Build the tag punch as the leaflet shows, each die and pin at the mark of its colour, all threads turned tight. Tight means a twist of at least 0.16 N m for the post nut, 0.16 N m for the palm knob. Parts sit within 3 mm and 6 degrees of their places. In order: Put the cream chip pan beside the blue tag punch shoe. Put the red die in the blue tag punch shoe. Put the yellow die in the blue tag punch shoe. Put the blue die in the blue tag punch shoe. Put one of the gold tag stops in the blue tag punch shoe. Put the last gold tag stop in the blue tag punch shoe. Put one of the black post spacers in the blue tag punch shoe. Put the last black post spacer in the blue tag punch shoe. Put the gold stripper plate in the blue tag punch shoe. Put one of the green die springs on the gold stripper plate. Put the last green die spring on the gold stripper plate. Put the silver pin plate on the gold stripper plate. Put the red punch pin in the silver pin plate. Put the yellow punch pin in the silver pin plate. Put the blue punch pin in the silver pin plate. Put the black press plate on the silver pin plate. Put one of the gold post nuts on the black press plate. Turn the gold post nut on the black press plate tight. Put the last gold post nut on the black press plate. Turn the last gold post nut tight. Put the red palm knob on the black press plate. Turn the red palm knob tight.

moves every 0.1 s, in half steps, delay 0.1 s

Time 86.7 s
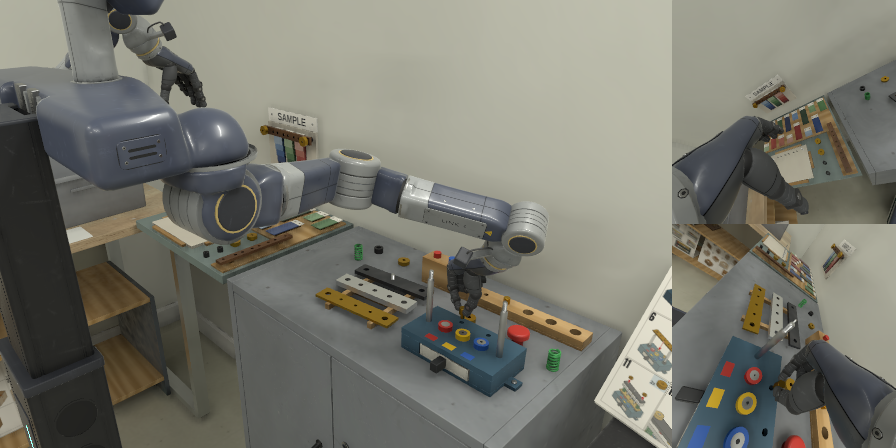C524 R557644473500600503454498589002t515535624i516558625m507545563r489542556l478542551e504579475 L412563560500600499445500416096t515512623i521394624m504394625r487393622l472396602e337560553

R498508496
R499508498
R499510498
R499510498
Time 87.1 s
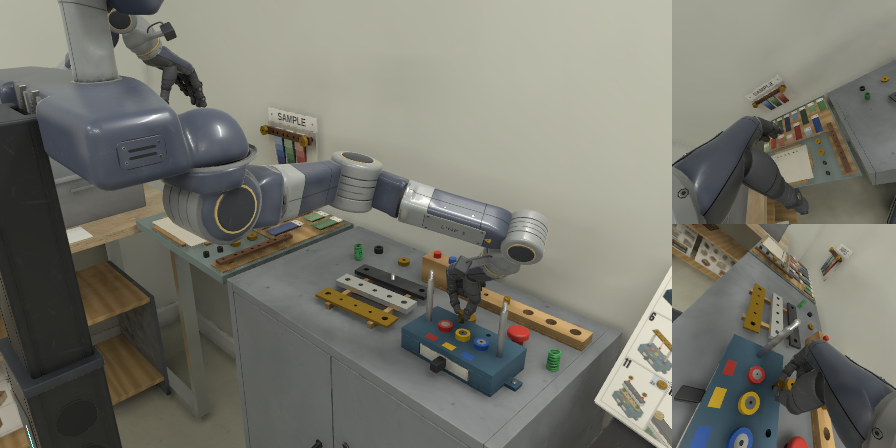C524 R557646472501600505454496589002t515535624i516558625m507545563r489542556l478542551e505581475 L412563560500600499445500416096t515512623i521394624m504394625r487393622l472396602e337560553

R499510498
R499510498
hold
R499502498
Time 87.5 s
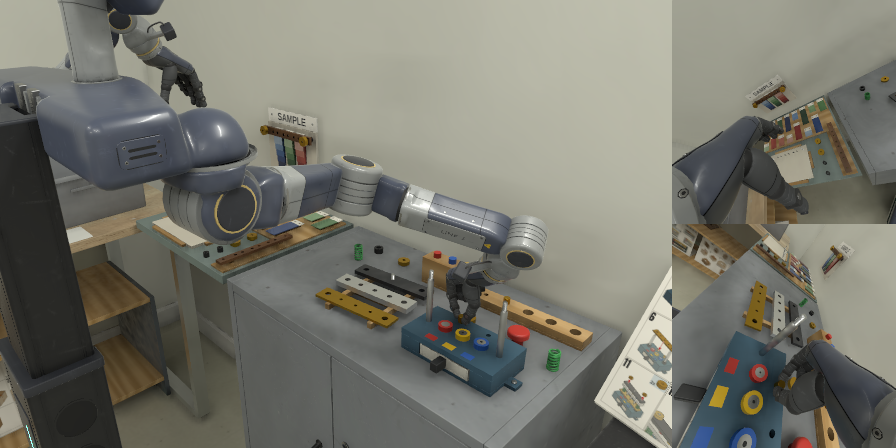C524 R557649473501600505454496589002t515535624i516558625m507545563r489542556l478542551e505582474 L412563560500600499445500416096t515512623i521394624m504394625r487393622l472396602e337560553

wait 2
Rt502510497i502490497
Rt500502499i500498499
Rt500499500i500501500
Rt500498500i500502500
Rt500497500i500503500
Rt500496500i499503500
Rt500496500i499503500
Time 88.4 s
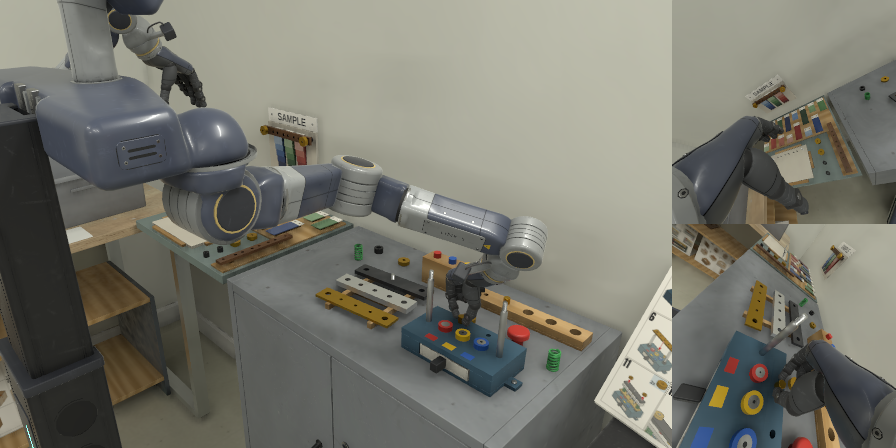C524 R557649473501600505454496589005t515533624i516560625m507545563r489542556l478542551e505582474 L412563560500600499445500416096t515512623i521394624m504394625r487393622l472396602e337560553

hold
R500500496t500496501
hold
Rt500496501
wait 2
R502482499500502500500t500494501i500503500m500499503r500499502l500499502
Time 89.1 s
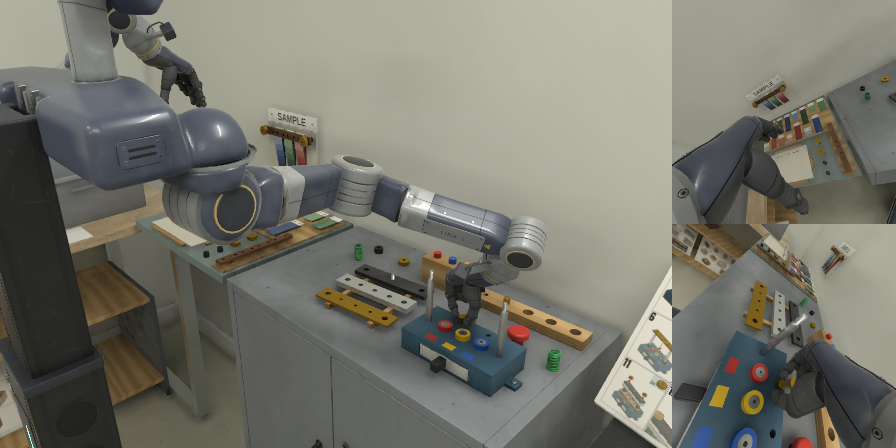C524 R557649472501600505454496589009t515530624i515563625m507545563r489542556l478542551e505582474 L412563560500600499445500416096t515512623i521394624m504394625r487393622l472396602e337560553

R506466503500504500500t500493501m500498504r500499504l501498503e504478503
R520470517500514500500t500498500i500503500m500499508r501497505l501498506e505472502
R533484528498526501500t500501500r500499506l500500504
R539492536498532501500i500501500m500500504l500499503
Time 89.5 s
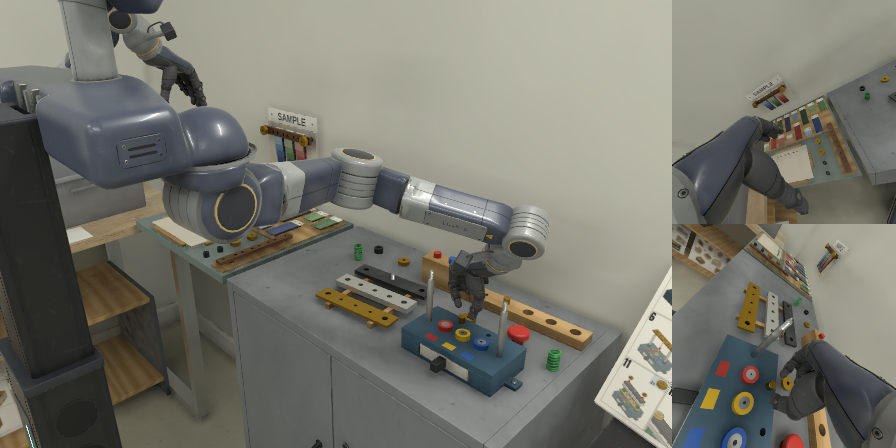C524 R559644474501600505459496591016t515524624i515566625m507543567r490541560l478540554e505578475 L412563560500600499445500416096t515512623i521394624m504394625r487393622l472396602e337560553

R543496538498534501500m500500502r500501503l500500502
R545500537498534501500m500500502r500500502
R544502536499534498500m500500502r500500502l501500502
R544502536499536498500m500500502r500500502e500494500
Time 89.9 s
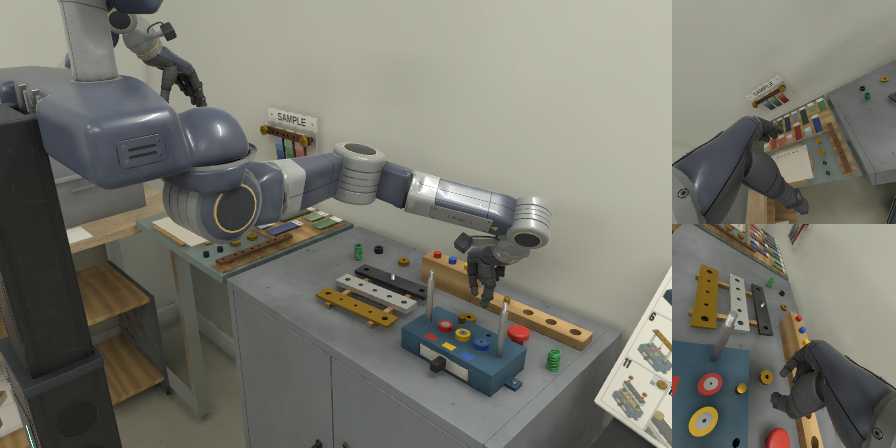C524 R568643483500600502483498598014t515526624i515567625m507543572r490540564l478540558e506577474 L412563560500600499445500416096t515512623i521394624m504394625r487393622l472396602e337560553

R543504538500536500500m500500502e505494497
R545504537500534500500e506498494
R544506536498534501500
R537508532497530499500
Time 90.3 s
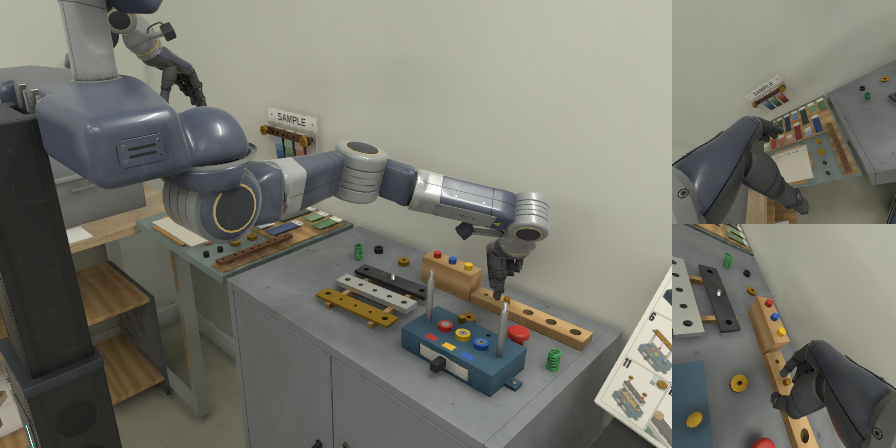C524 R577644491500600502507498600014t515526624i515567625m507543574r490540566l479539559e507576474 L412564560500600499445500416096t515512623i521394624m504394625r487393622l472396602e337560553

R529510525499524498500
R520512517500516500500
R514512509500510500500
R506508503
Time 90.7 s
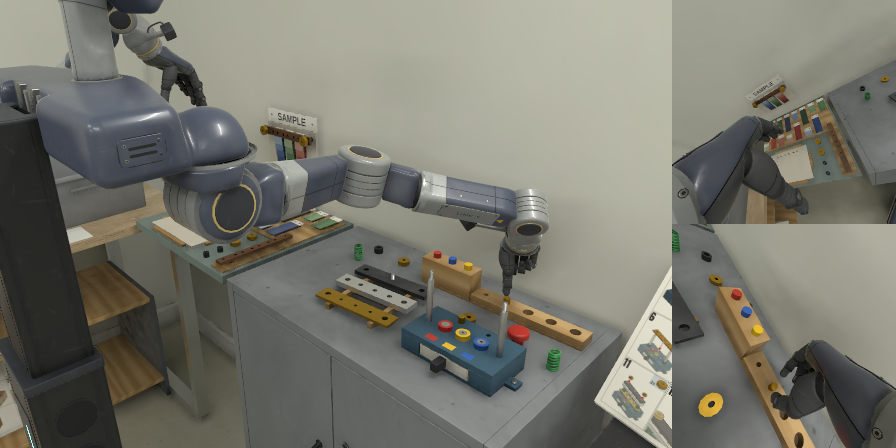C524 R585647498499600500528500596014t515526624i515567625m507543574r490540566l479539559e508578472 L412563560500600499445500416096t515512623i521394624m504394625r487393622l472396602e337560553

hold
hold
hold
hold
hold
